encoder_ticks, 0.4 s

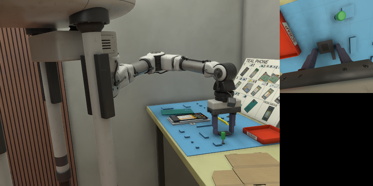R joints -13 98 93 116 -96 -84 24, 550 -313 17, 1 0 -100, -80 60 0, 55. Torso joints 599. Base. Camera -228 -652 346, 69 69 -20, 70 -72 -6
1904,3162,3103,3371,960,1090,2317,55,599,0,0,2048

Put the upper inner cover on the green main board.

1904,3162,3104,3371,960,1090,2317,38,599,0,0,2048
